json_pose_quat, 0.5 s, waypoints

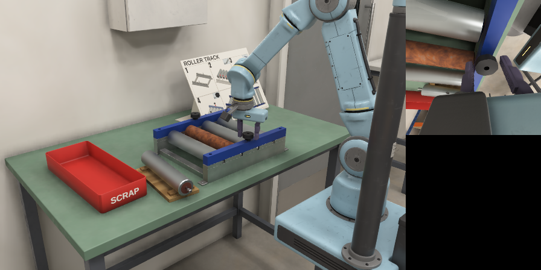R 424 103 111, 1 -1 -100, -92 -40 0, 44. Base. Camera -399 951 589, 71 -59 -38, -64 -77 -1
{"arm": {"position": [0.424, 0.103, 0.111], "rotation": [0.003, 0.837, -0.547, 0.005], "gripper": 0.044}, "base": [0.000, 0.000, 0.000]}

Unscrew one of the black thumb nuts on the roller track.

{"arm": {"position": [0.421, 0.082, 0.112], "rotation": [0.003, 0.412, -0.911, 0.003]}}
